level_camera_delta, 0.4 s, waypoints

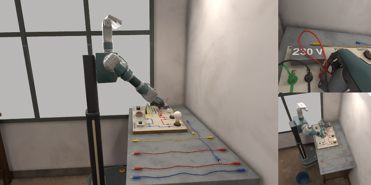R 187 479 1473, 16 94 31, 89 -1 -45, 1, tips 19 36 106, 19 59 108, 6 45 63, -10 43 56, -22 42 50. Base. Camera 1323, 0 22 98, 100 2 0

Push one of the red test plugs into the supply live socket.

R498512496501500500501t502523484i504477483m500500500r499501499l500500500 B500500500
